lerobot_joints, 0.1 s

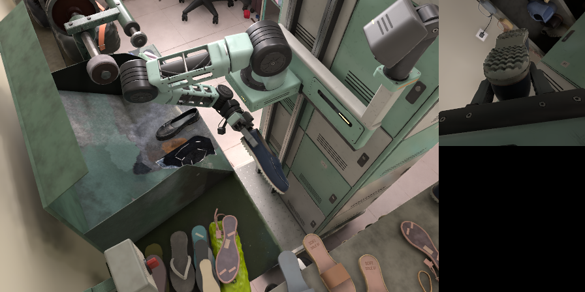R joints 16 94 -17 142 -108 -76 68, 285 -14 199, -12 98 -16, -59 -19 -78, 53. Torso joints 747. Camera 675 444 1107, -25 -47 -84, -88 47 0
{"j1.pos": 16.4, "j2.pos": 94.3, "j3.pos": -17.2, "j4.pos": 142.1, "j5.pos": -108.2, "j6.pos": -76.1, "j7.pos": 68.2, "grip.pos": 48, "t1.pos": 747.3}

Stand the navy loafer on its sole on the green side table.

{"j1.pos": 11.3, "j2.pos": 94.2, "j3.pos": -8.5, "j4.pos": 142.3, "j5.pos": -97.7, "j6.pos": -77.0, "j7.pos": 81.6, "grip.pos": 43, "t1.pos": 748.8}
